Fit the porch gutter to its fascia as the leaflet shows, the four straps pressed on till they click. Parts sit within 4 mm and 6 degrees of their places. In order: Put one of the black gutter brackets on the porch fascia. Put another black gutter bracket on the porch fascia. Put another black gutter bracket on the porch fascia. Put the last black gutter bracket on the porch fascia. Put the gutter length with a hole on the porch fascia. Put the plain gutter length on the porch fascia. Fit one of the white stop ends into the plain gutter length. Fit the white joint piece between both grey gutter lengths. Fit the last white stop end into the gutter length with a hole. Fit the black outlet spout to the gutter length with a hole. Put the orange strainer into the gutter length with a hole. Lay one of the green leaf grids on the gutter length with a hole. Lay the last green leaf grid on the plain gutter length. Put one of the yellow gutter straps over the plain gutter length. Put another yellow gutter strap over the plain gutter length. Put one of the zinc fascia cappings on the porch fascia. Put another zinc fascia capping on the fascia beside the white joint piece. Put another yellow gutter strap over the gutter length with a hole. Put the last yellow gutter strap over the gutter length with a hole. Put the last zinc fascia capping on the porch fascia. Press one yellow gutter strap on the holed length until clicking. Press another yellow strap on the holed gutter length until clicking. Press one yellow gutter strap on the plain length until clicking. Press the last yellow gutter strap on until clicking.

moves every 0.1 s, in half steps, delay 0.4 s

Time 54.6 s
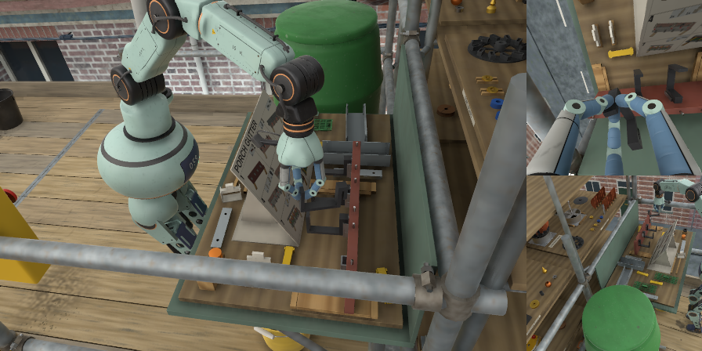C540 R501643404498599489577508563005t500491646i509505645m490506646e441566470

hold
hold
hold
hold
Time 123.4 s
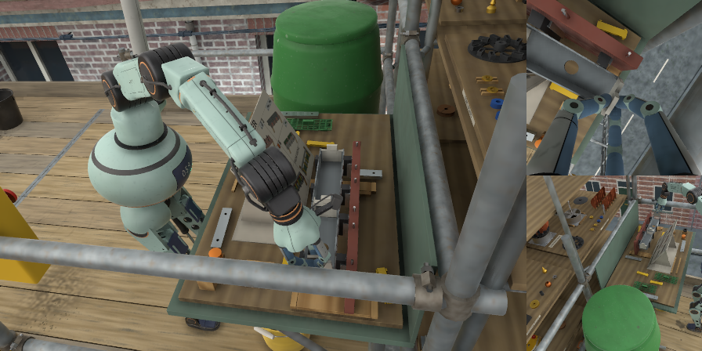C540 R506663377529596501484506402002t500487646i506505645m495505645e438587445

R506516502
R504520501
R500524500
R500528500
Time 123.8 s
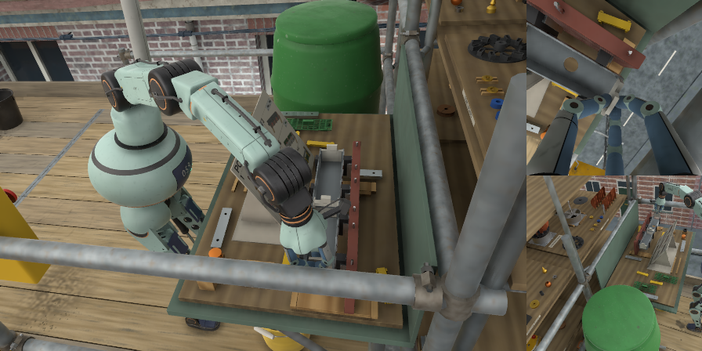C540 R507665376517598502483506402002t500487646i506505645m495505645e442599442

R501526498
R501520498
R500512500
hold
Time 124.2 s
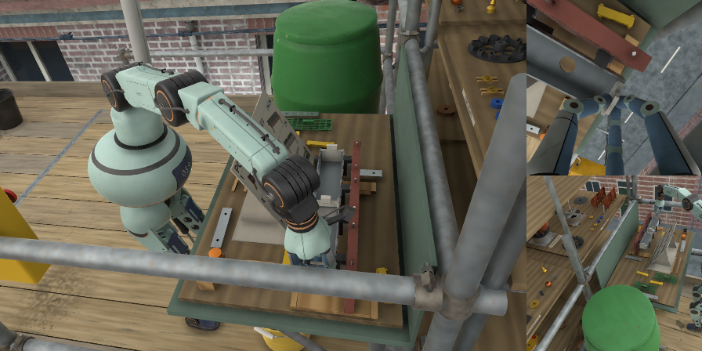C540 R508670377516599503483506402002t500487646i506505645m495505645e443602442

hold
hold
Rt500513494i487491492m513491491
Rt500504498i495497497m505497497
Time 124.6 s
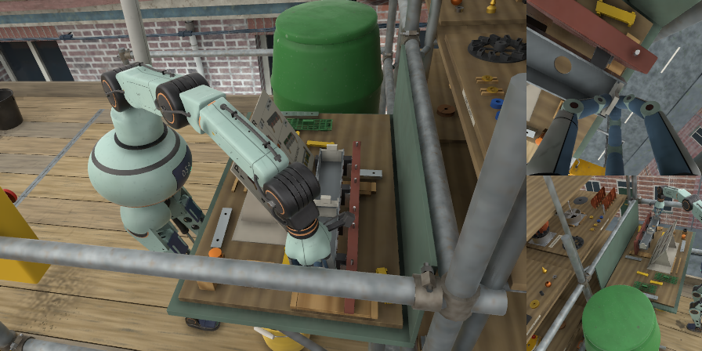C540 R508673376517599503483506402002t500487646i506505645m495505645e443603442

Rt500499500i501500500m499500500
Rt500497500i503502500m497501500
Rt500495500i504502500m496502500
R500502500t500483499i515508500m482509500
Rt500475499i524513501m472515500
Rt500481500i522511501m477512500
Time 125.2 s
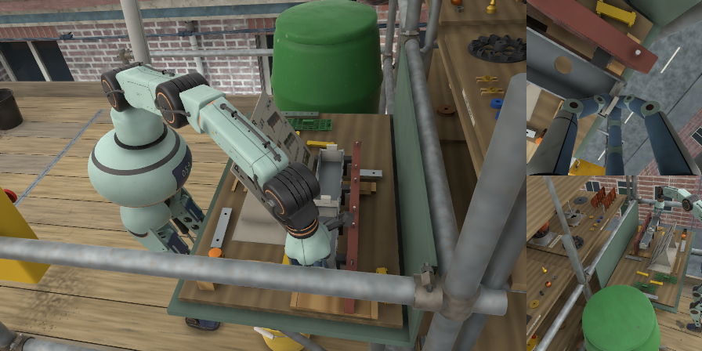C540 R508673376517599503483506402005t500486647i507506645m494506646e443603442

Rm486507500
hold
R500498500
R500488500i501501500
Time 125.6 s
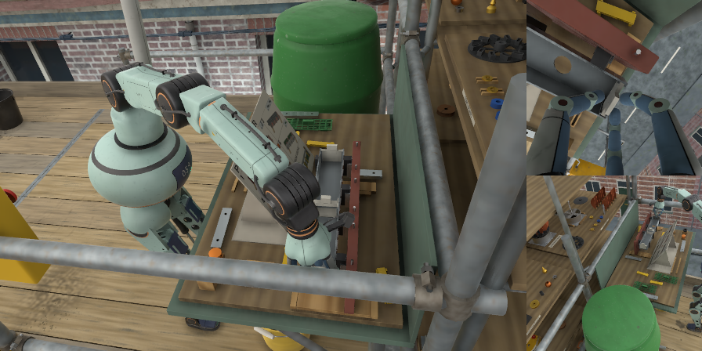C540 R508673376517599503483506402045t500466646i523514646m475515646e443603442

R497474500
R485462506500500503500
R467460511
R437482525499500504500
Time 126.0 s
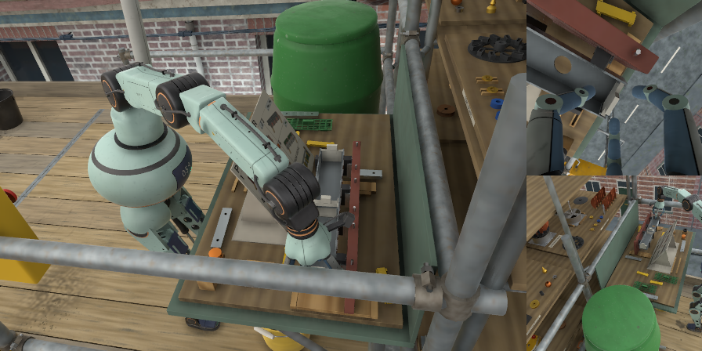C540 R508673376517599503483506402061t500461647i533519646m466519646e443603442

R409510536499500507500
R397522542499500507500
R393526543499500507500
R392528545499500510500
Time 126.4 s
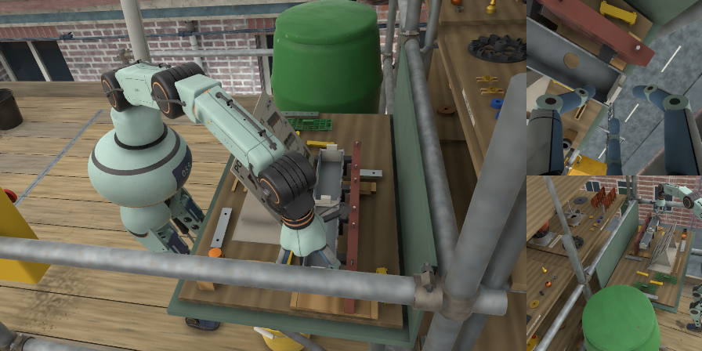C540 R503665378515599503483505402062t500461647i533519646m466519646e439588445

R392528545499500510500
R393526543499500510500
R393526543501500508500
R396528543501500508500
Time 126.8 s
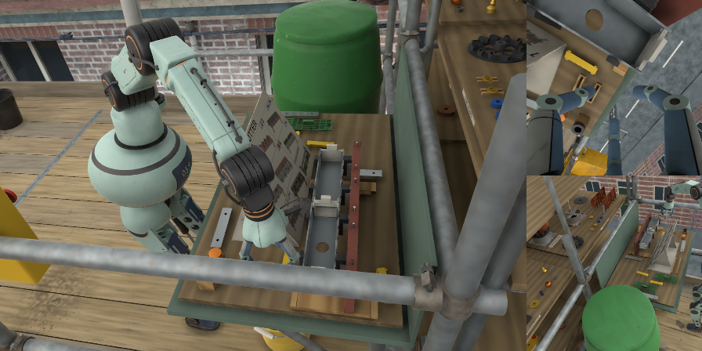C540 R481670387511599501482503402062t500461647i533519646m466519646e430570452

R401530540501500508500
R422544531501500508500
R449556520
R475552508
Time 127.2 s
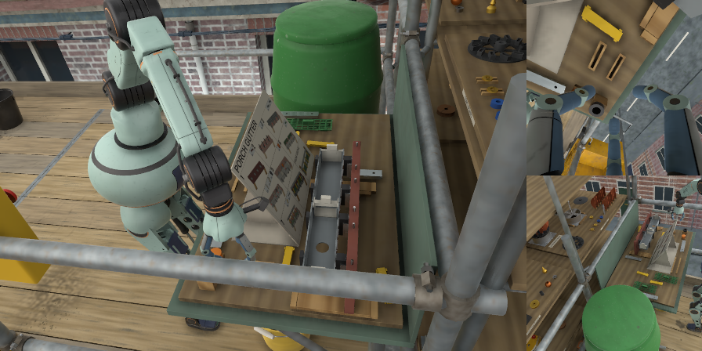C540 R457676396505600500482501402062t500461647i533519646m466519646e422560457

R492538504
R499518502499500502500
hold
hold
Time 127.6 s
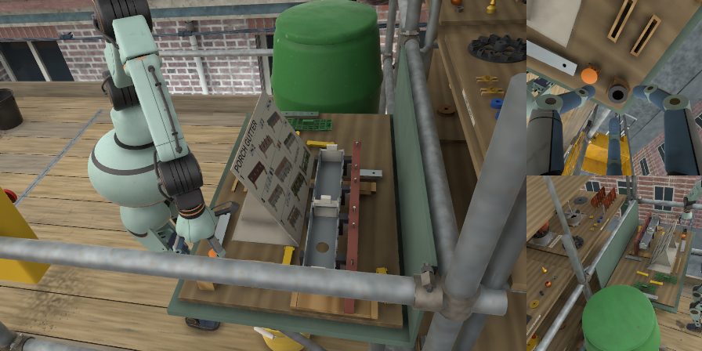C540 R442687402501600500482500402062t500461647i533519646m466519646e419561455

hold
R500514500
R497528500500502500500
R497534500
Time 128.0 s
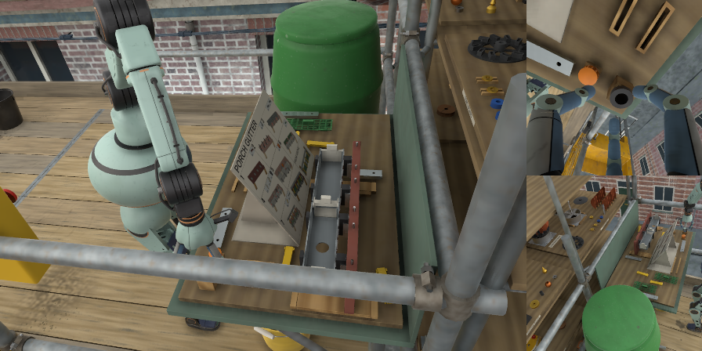C540 R442690402500600500482500402062t500461647i533519646m466519646e420562454

R500530500
R500518500
hold
hold
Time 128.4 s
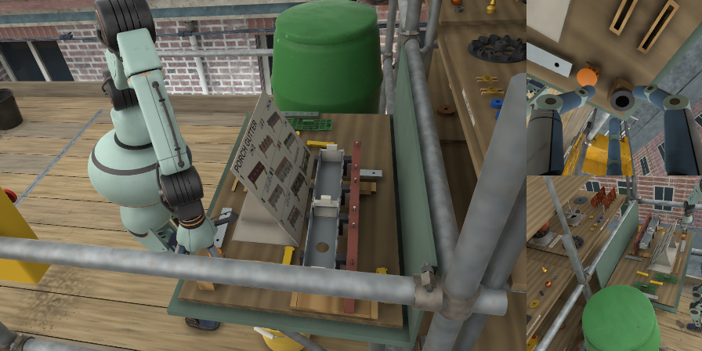C540 R441694402500600500481500402062t500461647i533519646m466519646e421564451

hold
Ri496497501m504498501
hold
Ri496497501m504498501
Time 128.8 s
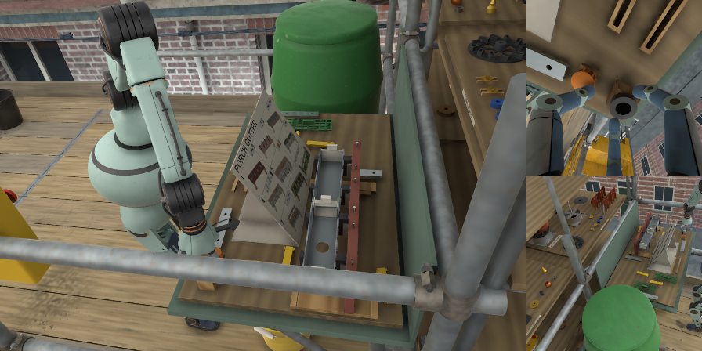C540 R441697402500600500481500402062t500461647i533519646m466519646e422566450

Ri494497500m505497500
Ri494497500m505497500
Ri494497499m505497500
Ri493497499m506497500
Ri491497498m506496499
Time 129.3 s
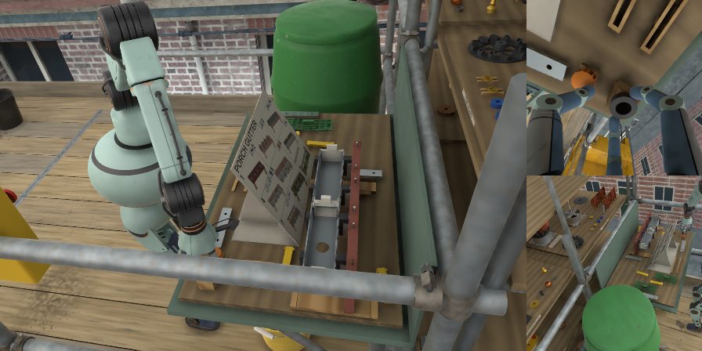C540 R441697402500600500481500402055t500461647i529516647m471517647e422566450

Ri491497497m507496498
Ri490498497m509496497
hold
Ri490499497m509497497
R500498503m510498497
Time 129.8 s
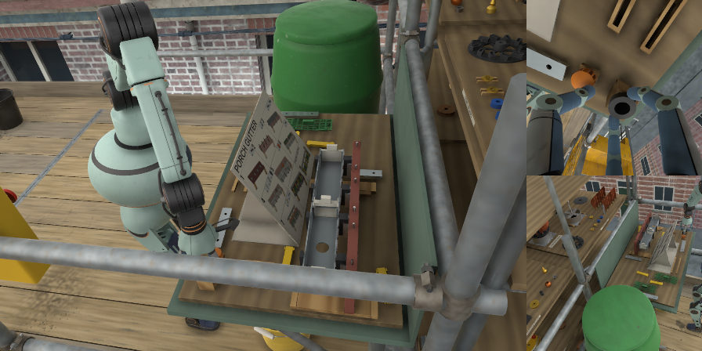C540 R441697402500600500481500402051t500461647i527515648m473515648e422566450

R502488501
R500472500
R500448500
R506428500500496500500
R528420500499480502500
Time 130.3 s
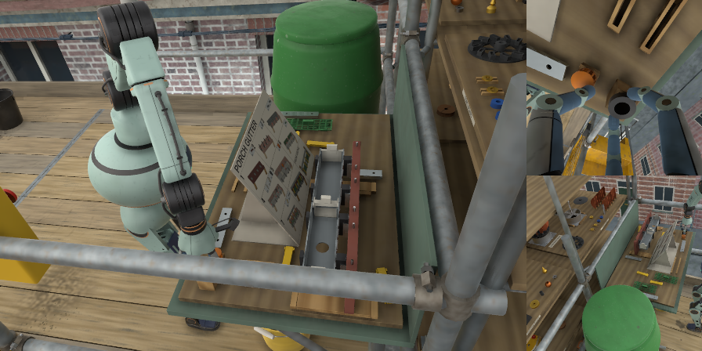C540 R441697402500600500481500402051t500461647i527515647m473515647e421565451

R557418501497462500500
R580422502496448502500
R594426503495438503500
R597434503495436503500
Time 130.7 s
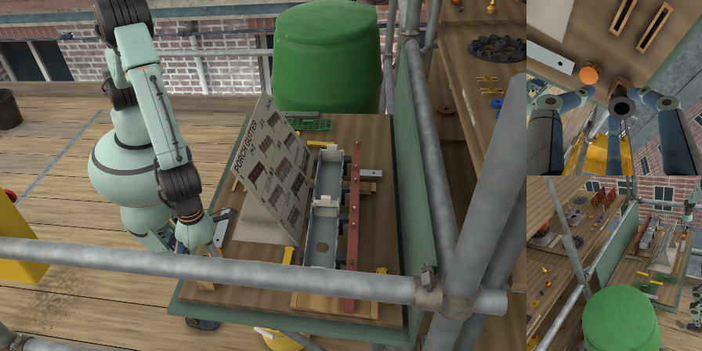C540 R442684402500600500484500401051t500461647i526515647m473514647e419558458

R600436503496434505500
R604448504495432506500
R604466504495432506500
R604484504495432506500
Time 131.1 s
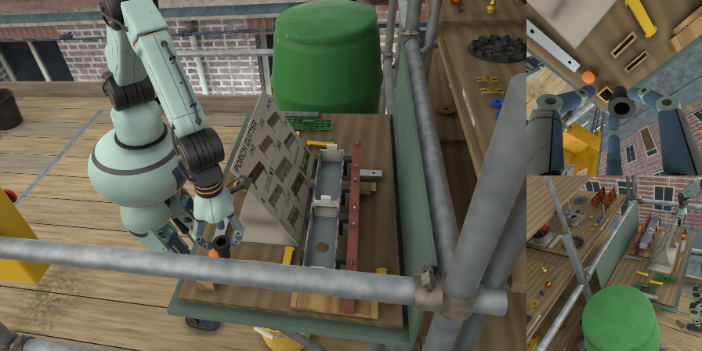C540 R460668403499600496525496403051t500461647i526515647m473514647e424555465

R604498504495432506500
R605508505496432507500
R601516504496434507500
R581536503498448506500
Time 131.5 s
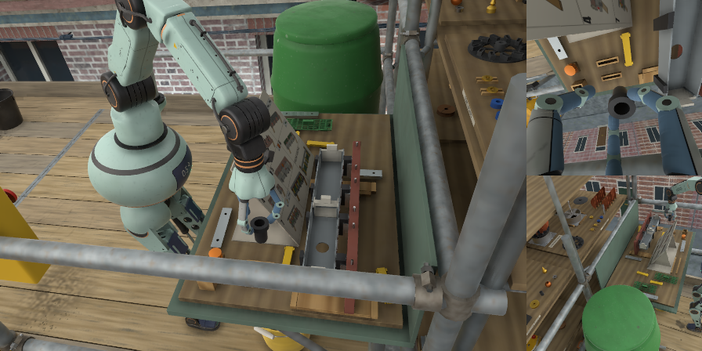C540 R482658404497600491569495428051t500461647i526515647m473514647e433559467

R557554504497462503500
R527550502499480502500
R508534499
R501516498498500499500
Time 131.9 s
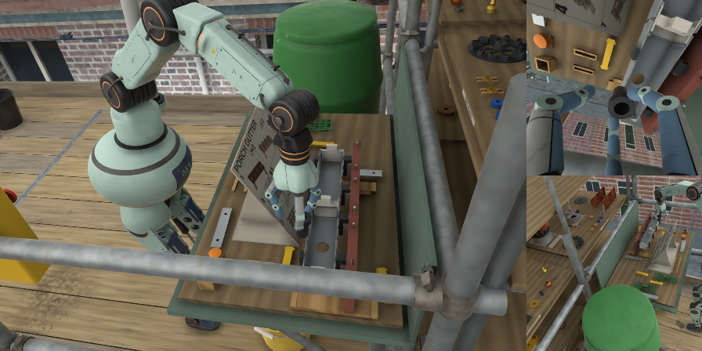C540 R504660404497599486595499470051t500461647i526515647m473514647e445571465

hold
R499500502
hold
hold
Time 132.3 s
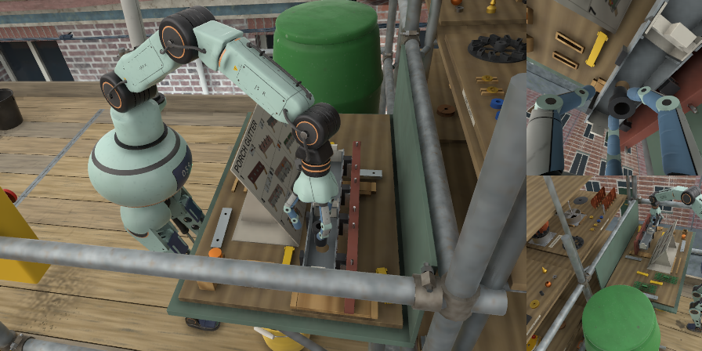C540 R510669405497599485598501482051t500461647i526515647m473514647e449577464

R500504500
R502508501
R502508501499500502500
R502508501
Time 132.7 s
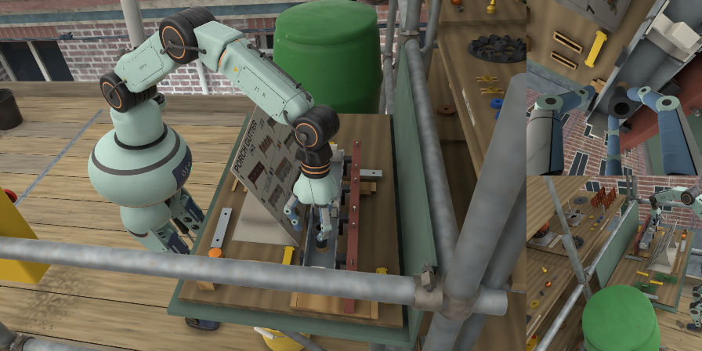C540 R510669405497599485598500482051t500461647i526515647m473514647e449576465

R502510501
R502512501
R502510501
R500506503
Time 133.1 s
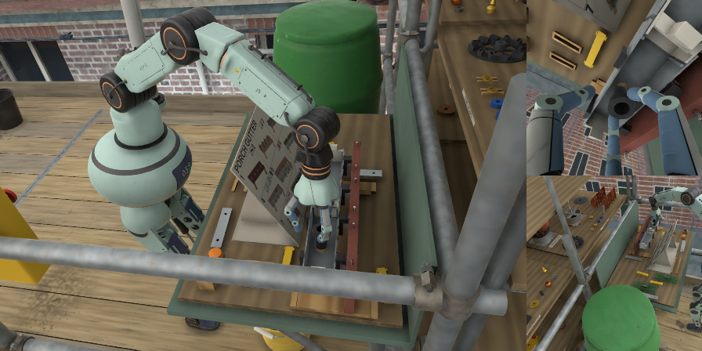C540 R510671405496599484598501482051t500461647i526515647m473514647e449577464

R500502503501500498500
R500500503504500498500
R500502500508500499500
R498504496511500499500
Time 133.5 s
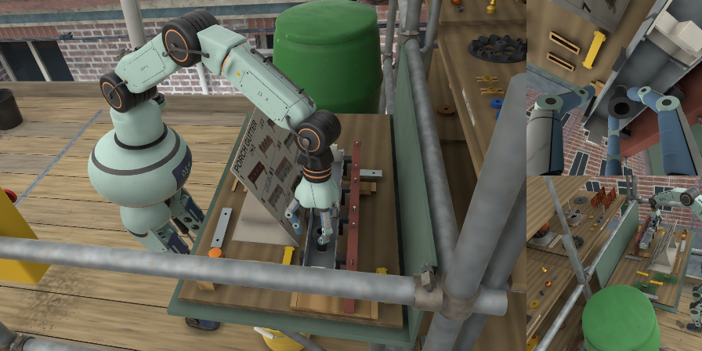C540 R510673405496599484598501482051t500461647i526515647m473514647e450578464

R499506492514500496500
R499510492514500496500
R499510492513500497500
R498508493510500498500
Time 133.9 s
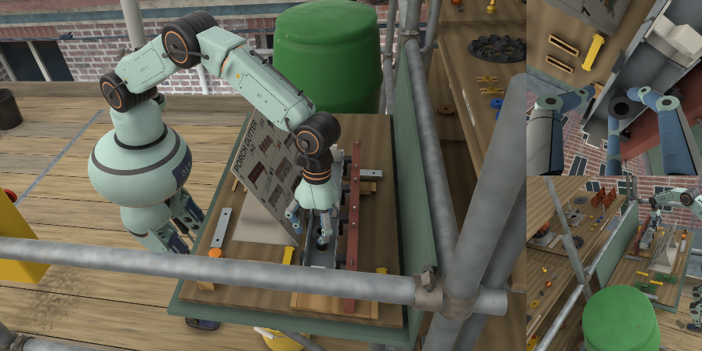C540 R510673405497599490598501482050t500461647i526515647m473514647e450579463

R498504496506500500500
hold
hold
R500514500
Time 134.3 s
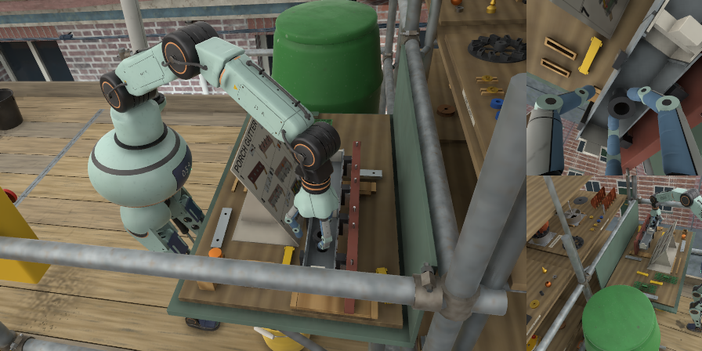C540 R510676404500600499598500482050t500461647i526515647m473514647e449584459

R500526500
R500528500
R499522502
R499516502
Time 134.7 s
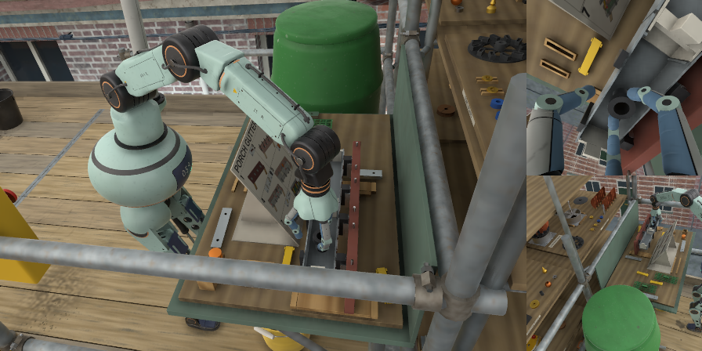C540 R510677404500600500598500482050t500461647i526515647m473514647e450585458

R500510500
hold
hold
hold
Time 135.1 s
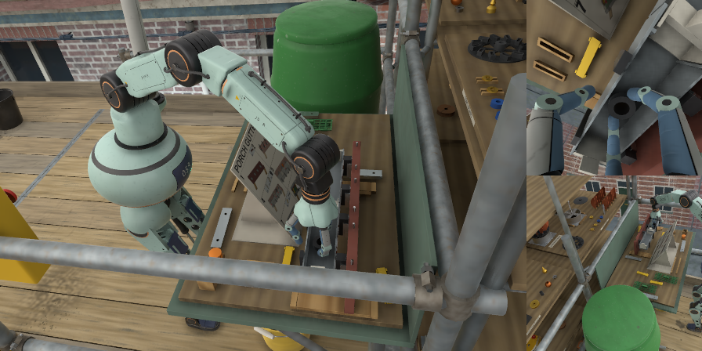C540 R510682404499600500598500482050t500461647i526515647m473514647e450587457

Ri505503500m495503500
hold
Ri505503500m495503500
Ri506503500m494503500
Ri504502500m497502500
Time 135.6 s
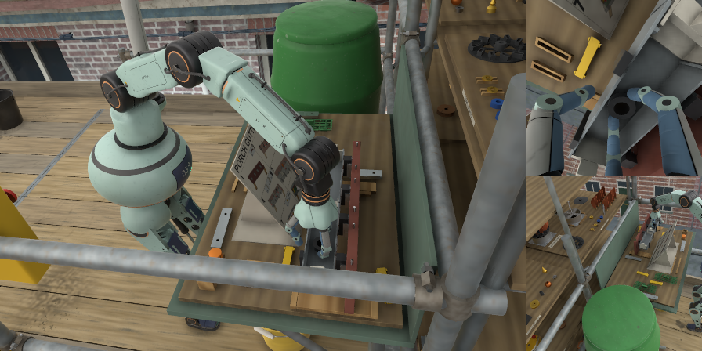C540 R510682404500600500598500482050t500461647i526515647m473514647e450587457

Ri502501500m499501500
hold
Ri499500500
hold
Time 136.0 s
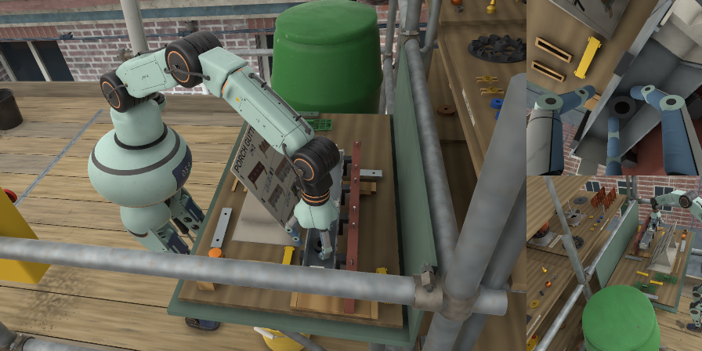C540 R510682404500600500598500482060t500461647i532519647m467518647e450587457

hold
Ri501500499m500501499
R500498500
R500488500
R497472500
R483450504500496500500
R465432507500492500500
R436426514500486500500
R411430519500480500500
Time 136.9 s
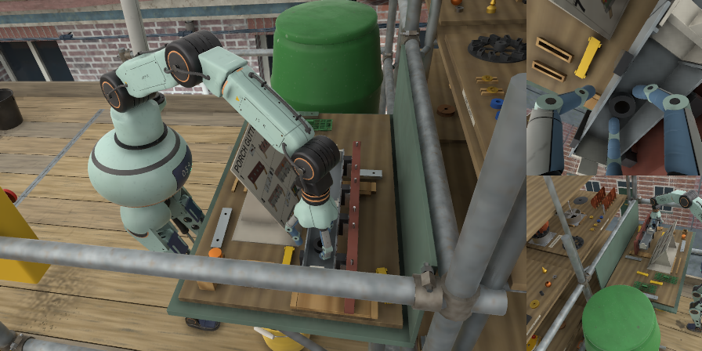C540 R510680404499600500598500482062t500461647i534519646m467519646e450585458

R398432522502476501500
R397432523502476501500
R399432524502476501500
R399432524502478501500
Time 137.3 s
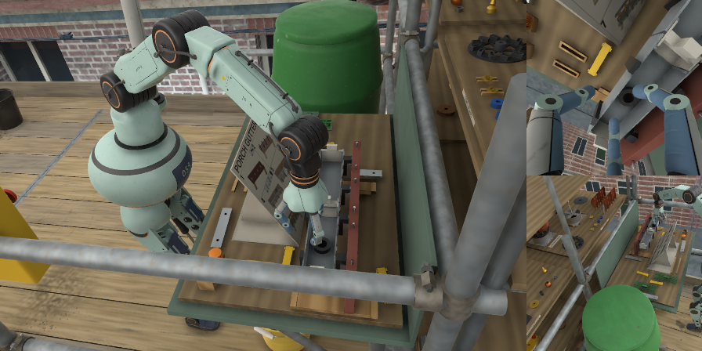C540 R500666406500600499599500490062t500461647i534519646m467519646e440568463

R398434522502478501500
R400434520502476501500
R398436522502476501500
R400450523502478501500
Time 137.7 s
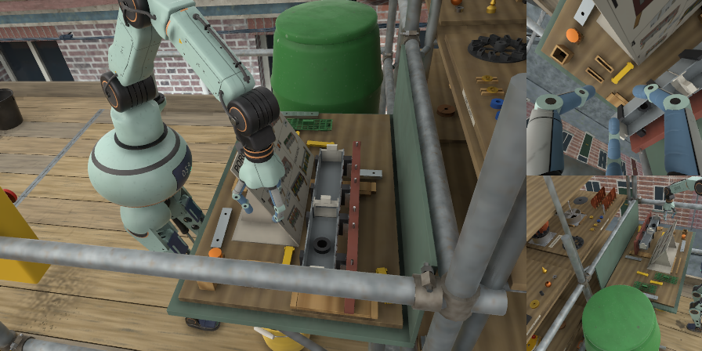C540 R477652411501600499600500508062t500461647i534519646m467519646e424551473

R418496520502482501500
R439544514500486503500
R468574507500492503500
R487586503502496501500
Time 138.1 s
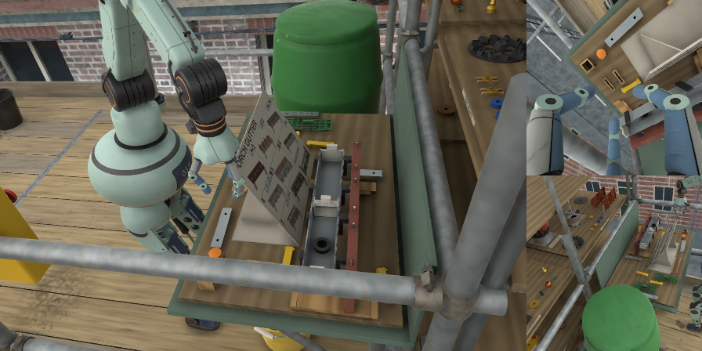C540 R455638416501600499597499525062t500461647i534519646m467519646e410540484

R497590500
R500590500
R502590501
R500590503
